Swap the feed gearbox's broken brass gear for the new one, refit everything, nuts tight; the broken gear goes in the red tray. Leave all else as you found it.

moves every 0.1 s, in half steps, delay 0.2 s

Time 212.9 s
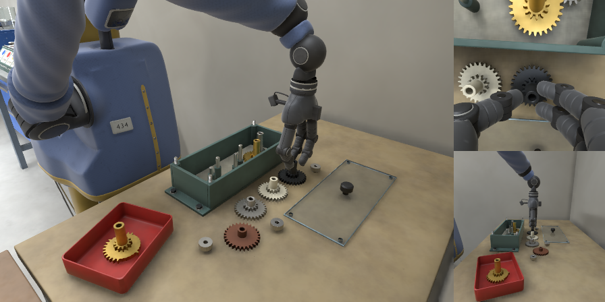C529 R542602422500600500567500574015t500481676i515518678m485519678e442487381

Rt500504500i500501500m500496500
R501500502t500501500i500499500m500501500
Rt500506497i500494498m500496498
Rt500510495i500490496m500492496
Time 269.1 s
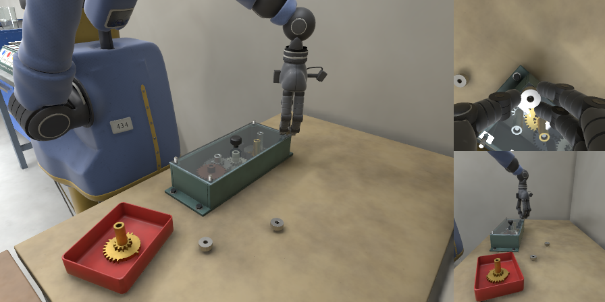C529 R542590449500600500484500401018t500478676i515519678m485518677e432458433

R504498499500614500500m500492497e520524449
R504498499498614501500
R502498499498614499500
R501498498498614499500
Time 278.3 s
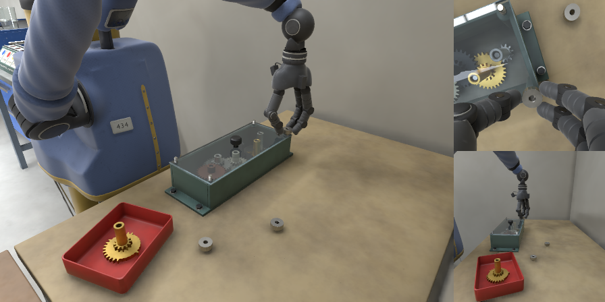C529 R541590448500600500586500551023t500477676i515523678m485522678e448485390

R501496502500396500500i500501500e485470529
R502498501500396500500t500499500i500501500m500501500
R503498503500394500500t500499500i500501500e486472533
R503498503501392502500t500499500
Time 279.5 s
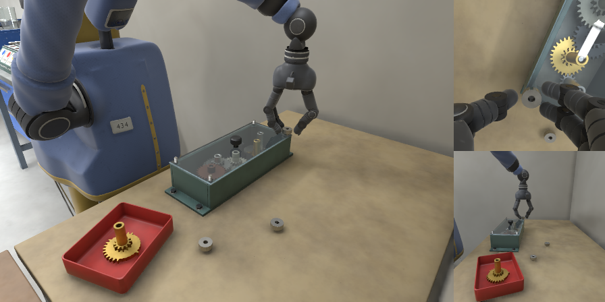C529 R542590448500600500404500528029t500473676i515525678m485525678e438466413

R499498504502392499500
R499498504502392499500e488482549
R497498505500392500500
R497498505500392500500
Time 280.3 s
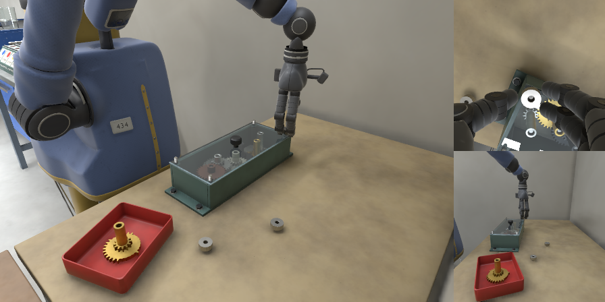C529 R542590449500600500472500404029t500473676i515525678m485525678e432457435

R498498501502392499500e498496554
R498498499502396499500t500505500i500495500m500496500
R496498499500404500500
R496500501500412500500t500505500i500495500m500496500
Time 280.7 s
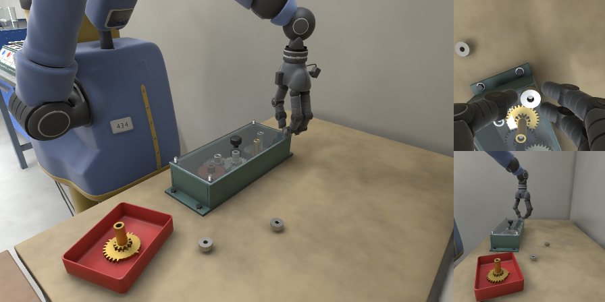C529 R541590449500600500548500412029t500473676i515525678m485525678e431455448

R498500501500442500500t500499500i500495500m500496500e505502511
R500500500501476502500t500499500i500495500m500496500
Ri500499500m500496501
R499500502500500500500t500504499i500498499m500499500
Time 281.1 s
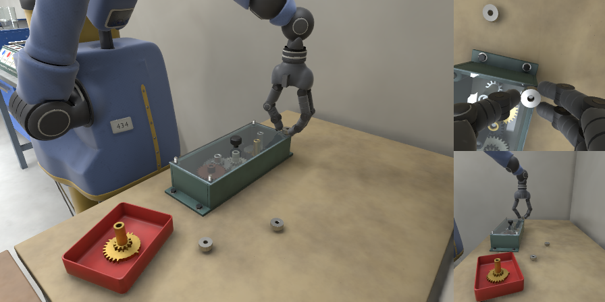C529 R541590449500600500585500447021t500476677i515520678m485520678e431455456

Rt500509497i500496498m500498498
R499498502500504500500t500510497i500494498m500496498
R499498502500536500500m500495498
R501498502500576500500i500493498
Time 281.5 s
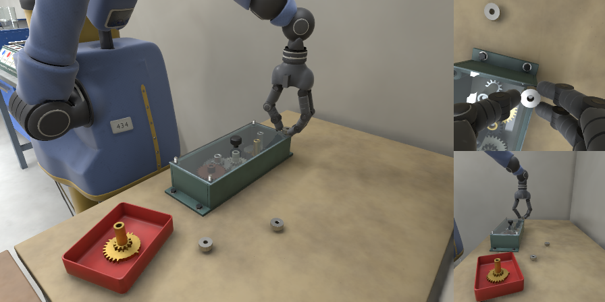C529 R541590449500600500585500448018t500478676i515519678m485519678e431455455

R501498504499602498500m500494498
R501498504498608499500t500509497i500492497m500493498
R501498504498608501500t500511496i500491497e509510448
R503498503500608500500m500493497
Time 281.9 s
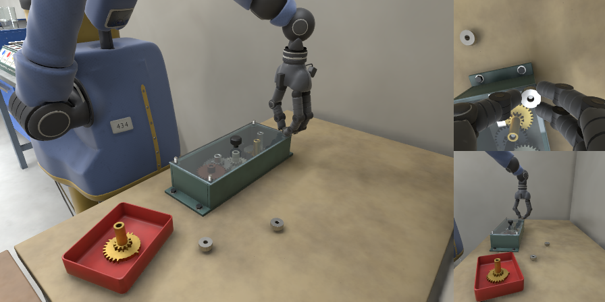C529 R541590449500600501545500411018t500478676i515518678m485518677e431455447

R502498501500608500500
R502498501499608498500m500492497
R502498501498608499500e514516451
R502498501498606501500
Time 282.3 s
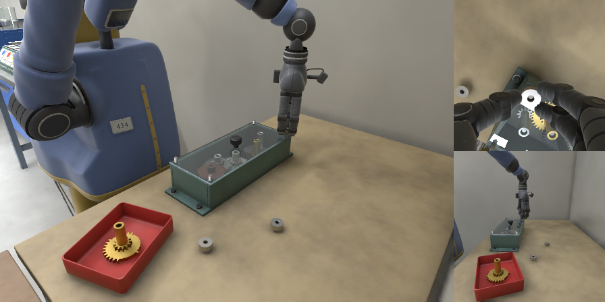C529 R542590449500600501469501405017t500479676i515518678m485518677e432458435

R502498501500608500500
R502498499500608500500e516522450
R502498499498608501500
R502498499498608501500
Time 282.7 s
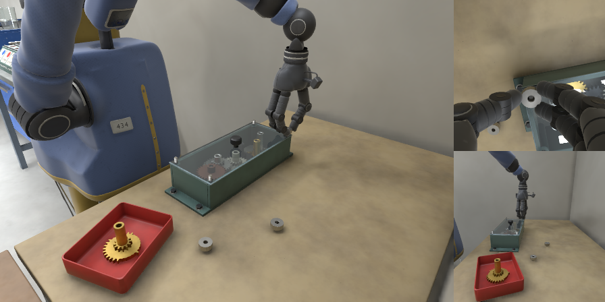C529 R542590449500600501416500446017t500479676i515518678m485518677e434461423

R500498500498608499500
R499498498498608499500e519526454
R500498500500608500500e519526460
R498498501500608500500
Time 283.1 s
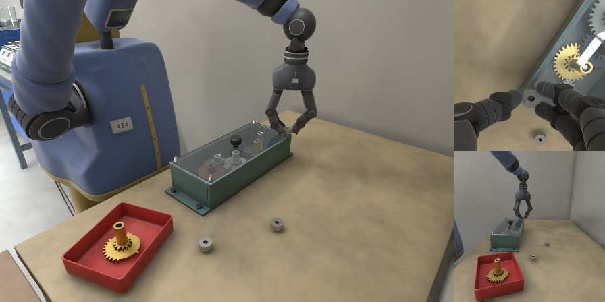C529 R542590449500600500402500522017t500479676i515518678m485519677e438466413

R498500499500608500500
R498498501498608501500e521532461
R496498501498608501500
R497500503498608501500e521530468
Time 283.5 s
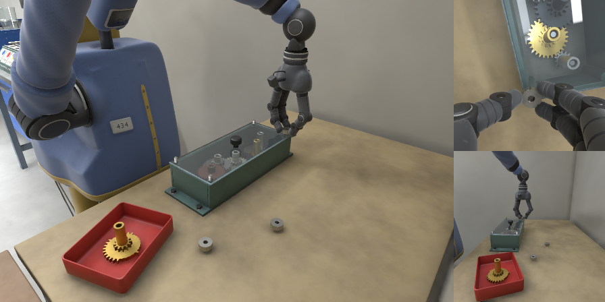C529 R542590448501600501446500584017t500479676i515519678m485519677e441472403

R496498501500606500500
R497498503498604501500e519530470
R497500503498602501500
R497498505498602501500e519530477
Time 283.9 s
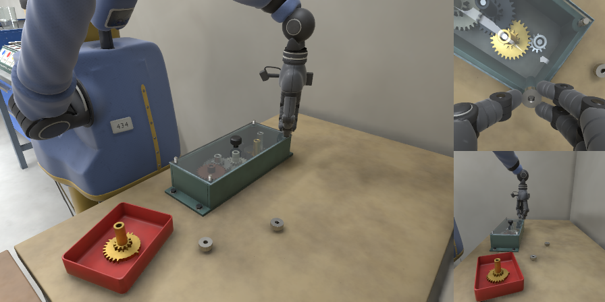C529 R541590448500600500530500595017t500480676i515519678m485519678e444478396

R497500505500602500500
R497500505500604500500e519530478
R497498505498580501500t500505498i500495498m500495498
R499498502498538501500t500500501i500499500m500500501e503500503
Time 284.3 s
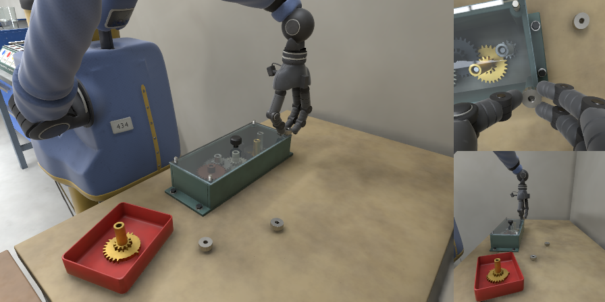C529 R541590448500600500587500550017t500480676i515519678m485519678e448485390

R499498502500486500500t500498500i500501500m500501500e491484515
R499496502500436500500t500497500i500503500m500503500
R500498500500406500500t500496499i500503499m500504499e486472526
R502498501500394500500i500503500m500504500
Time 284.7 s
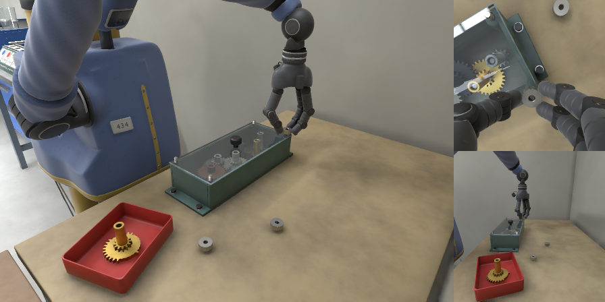C529 R541590448500600500594500535020t500478676i515521679m485521678e448485390

R502498501500396500500i500502500e485470531
R502498501501396502500t500499500i500503500m500501500
R502496501500396500500t500499501i500502500m500501500
R502498501500394500500i500501500e484472533
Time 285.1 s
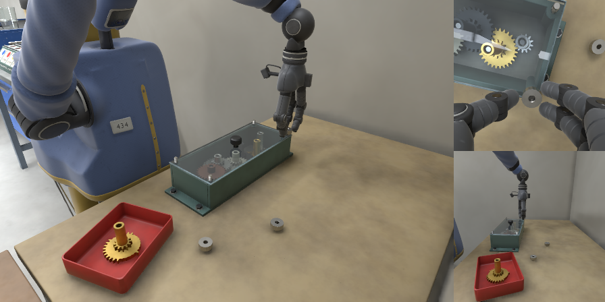C529 R541590448500600500545500589028t500475676i515524678m485525678e445479395

R502498501500392500500
R503498503500392500500t500499500e486470541
R503498503500392500500
R501496504500392500500e484474543
